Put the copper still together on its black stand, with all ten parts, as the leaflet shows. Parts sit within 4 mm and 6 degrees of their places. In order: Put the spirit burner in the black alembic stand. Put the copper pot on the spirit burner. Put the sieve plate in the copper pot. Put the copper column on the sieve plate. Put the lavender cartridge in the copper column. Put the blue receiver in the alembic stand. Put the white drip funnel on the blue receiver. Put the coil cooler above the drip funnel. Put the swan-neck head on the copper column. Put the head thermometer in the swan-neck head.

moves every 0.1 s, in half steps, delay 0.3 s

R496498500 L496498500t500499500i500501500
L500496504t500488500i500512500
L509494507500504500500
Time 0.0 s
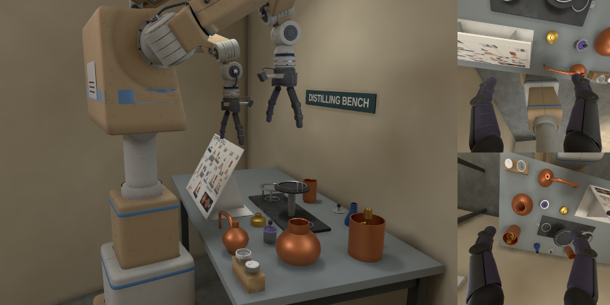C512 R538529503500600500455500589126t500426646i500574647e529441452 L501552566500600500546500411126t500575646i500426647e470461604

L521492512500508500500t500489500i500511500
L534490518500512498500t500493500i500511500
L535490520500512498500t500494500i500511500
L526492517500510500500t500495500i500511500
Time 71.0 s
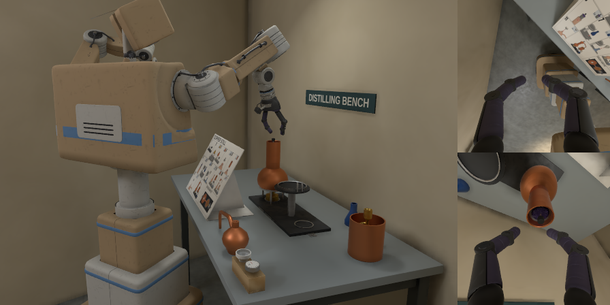C512 R549551608525594523433500574046t500468647i500531647e532473539 L411543650500600500587500450026t500522646i500479647e362463626

R580526423
R576534426
R573542429e540548446
R569546431e535552450
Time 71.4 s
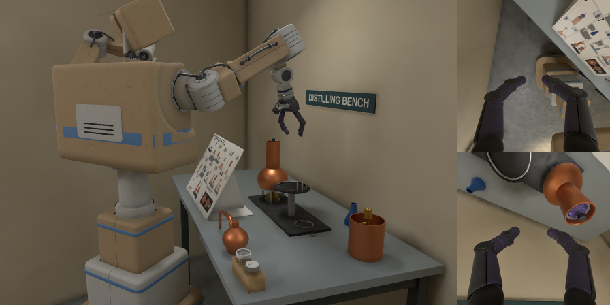C512 R565552593525594523432500574047t500468647i500532647e542473526 L411543650500600500587500450026t500522646i500479647e362463626

R569552431e530554452
R568556433e525554454
R565560436e520556459
R562562437e516554468
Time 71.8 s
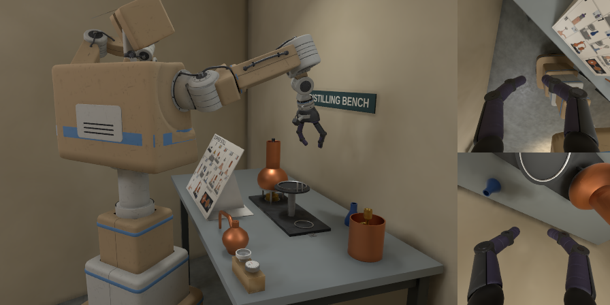C512 R580561579525594523432500574047t500467647i500532647e551482513 L411543650500600500587500450026t500522646i500479647e362463626

R561564439
R560568440
R559570444
R555572447
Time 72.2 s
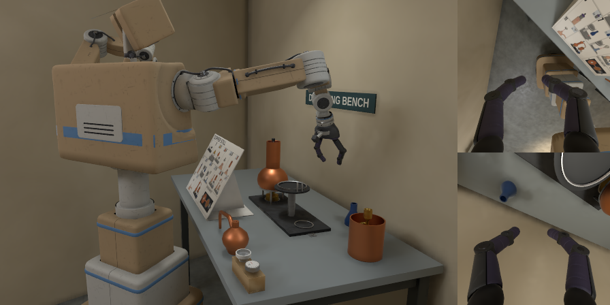C512 R593573568525594523432500574047t500467647i500532647e555493503 L411543650500600500587500450026t500522646i500479647e362463626

R546568451
R533556465
R519542480
R504528491
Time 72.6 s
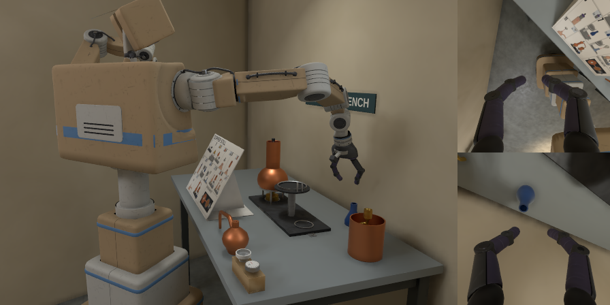C512 R607590555525594523432500574047t500467647i500532647e557502500 L411543650500600500587500450026t500522646i500479647e362463626

R497520496
R496512500
R497506501
R497502501
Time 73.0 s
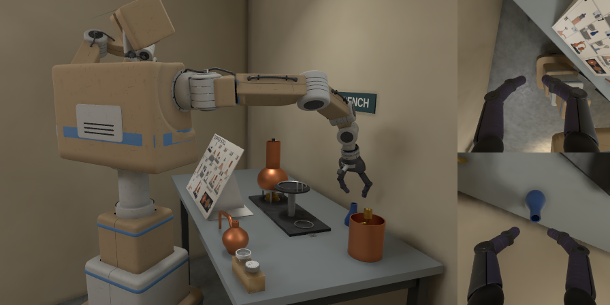C512 R611599551525594523432500574047t500467647i500532647e557508501 L411543650500600500587500450026t500522646i500479647e362463626

hold
hold
R496496498
hold
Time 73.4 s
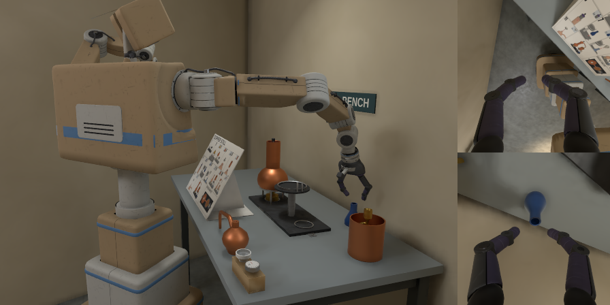C512 R611601551525594523433500574047t500467647i500532647e557509501 L411543650500600500587500450026t500522646i500479647e362463626

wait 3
R496494500
R495494502
hold
R496496500
hold
hold
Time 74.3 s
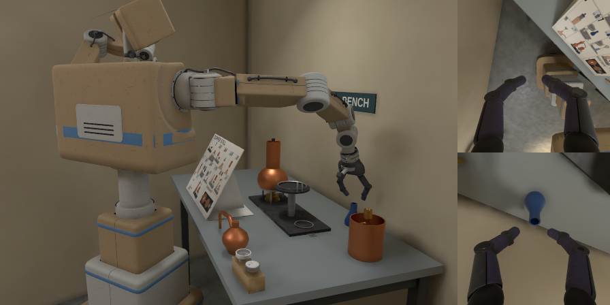C512 R611601551525594523433500574047t500467647i500532647e557509501 L411543650500600500587500450026t500522646i500479647e362463626

R496506500t500506500i500495500
R497518501
R497530501t500506500i500495500
R497536501t500506500i500495500
R496532498t500506500i500495500
R496524500t500506500i500495500
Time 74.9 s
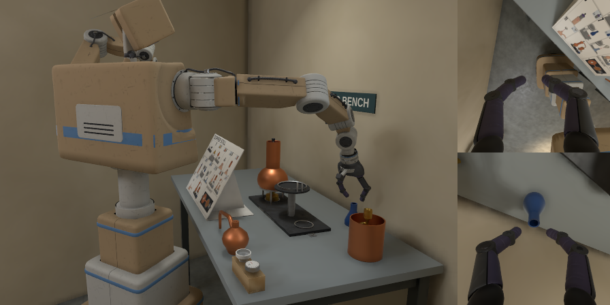C512 R611603552525594523433500574040t500472647i500528647e557510502 L411543650500600500587500450026t500522646i500479647e362463626

R496512498t500506500i500495500
Rt500506500i500495500
Rt500506500i500495500
Rt500501500i500498500
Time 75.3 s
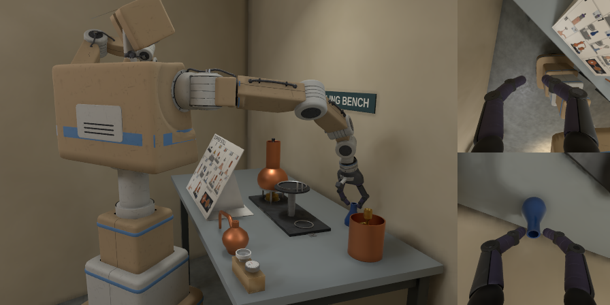C512 R611610552525594523433500574027t500479646i500523647e556515505 L411543650500600500587500450026t500522646i500479647e362463626

Rt500504498i500494498
Rt500508496i500488495
R496494498t500511495i500484494
R496480498
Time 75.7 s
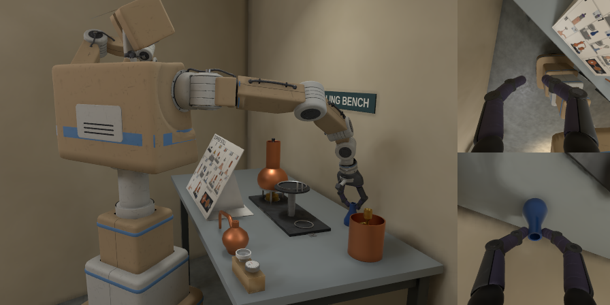C512 R611611552525594523433500574020t500483647i500520647e556515505 L411543650500600500587500450026t500522646i500479647e362463626

R496464500500498500500
R487446500500486500500
R475436501498472499500
R462438501500464500500
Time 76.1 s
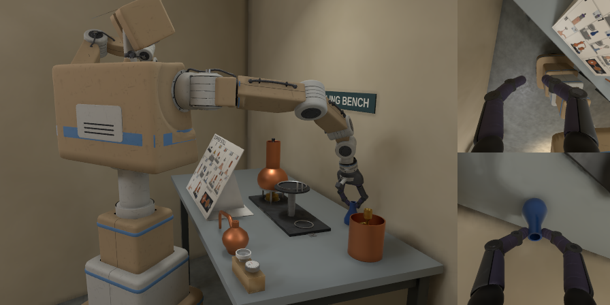C512 R611609552525594523432500574017t500485646i500519646e556514504 L411543650500600500587500450026t500522646i500479647e362463626

R453450501500466500500e501482461
R457466501500474500500
R463476502500482500500
R479486503
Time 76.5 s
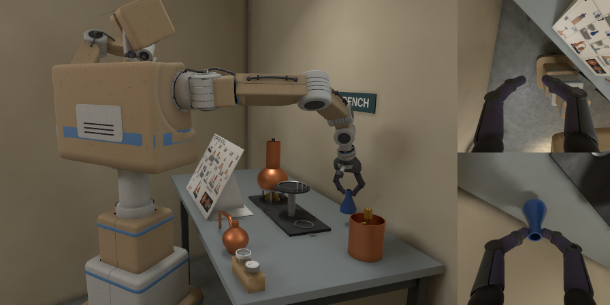C512 R606598552521594528420500560017t500485646i500519646e557507497 L411543650500600500587500450026t500522646i500479647e362463626

R491492500
R496496498499500502500
hold
hold
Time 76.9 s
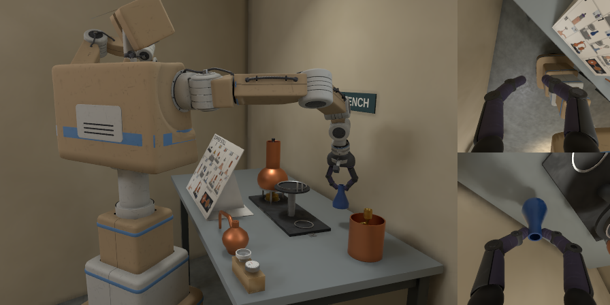C512 R600594553518594530414500551017t500485646i500519646e557506491 L411543650500600500587500450026t500522646i500479647e362463626

B499501499
B495505489
B487513471
B481520456
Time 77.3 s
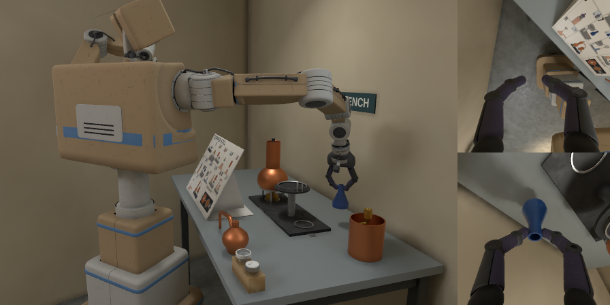C512 R600594553517594529414500551017t500485646i500519646e557506492 L411543650500600500587500450026t500522646i500479647e362463626

B479521453
B482518460
B490510478
hold
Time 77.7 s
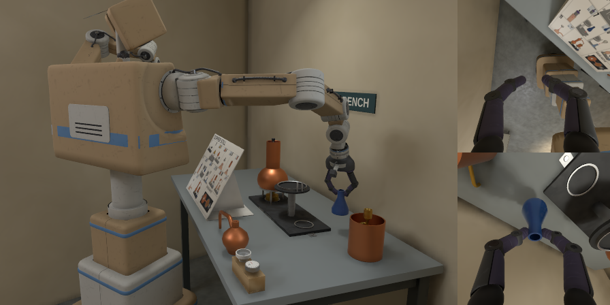C512 R595595539519594528418500557017t500485646i500519646e547506480 L414543649500600500583500444026t500522646i500479647e362463629

hold
hold
hold
hold
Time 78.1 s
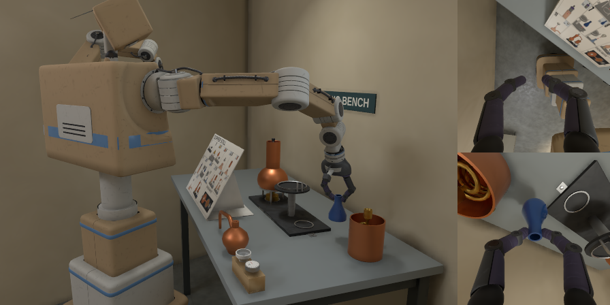C512 R589594524521594526422500563017t500485646i500519646e537506470 L416543648500600500578500438026t500522646i500479647e365463631

hold
hold
hold
hold
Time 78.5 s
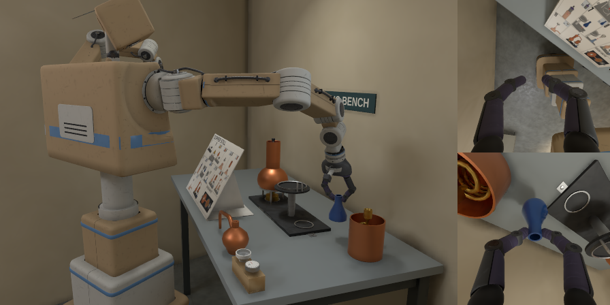C512 R588594524521594527422500563017t500485646i500519646e537506470 L416542647500600500578500438026t500522646i500479647e364463631

hold
R488500505500496500500
R480506510500490500500
R468512521500480500500
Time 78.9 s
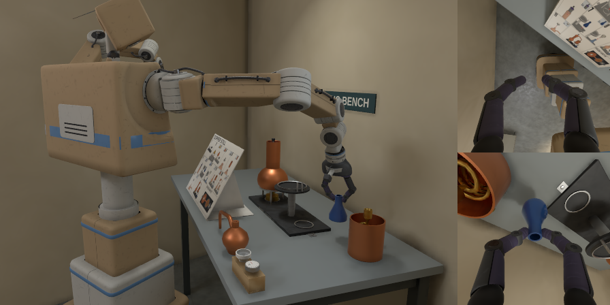C512 R589594524521594526422500563017t500485646i500519646e537506470 L416543647500600500578500438026t500522646i500479647e364463631

R459512529500474500500
R455510536500468500500
R455508536502464501500
R456504538502462501500
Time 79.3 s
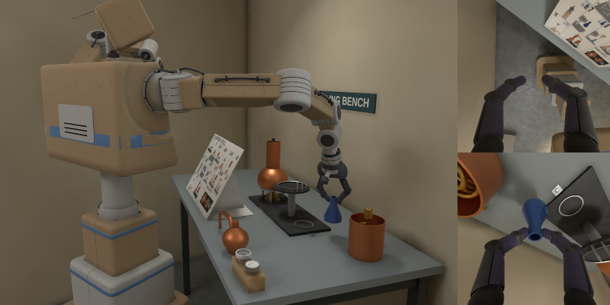C512 R584597527518594528416500555017t500485646i500519646e537506470 L416543647500600500578500438026t500522646i500479647e364463631

R457502537502464501500
R456500538500466500500
R456500540500466500500
R461500536500472500500
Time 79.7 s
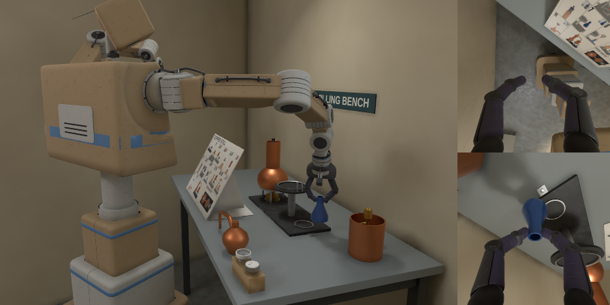C512 R575599535510594532405500532017t500485646i500519646e538507472 L416543647500600500578500438026t500522646i500479647e364463631

R468504528502480501500
R480508517502488501500
R491512508
R497512501
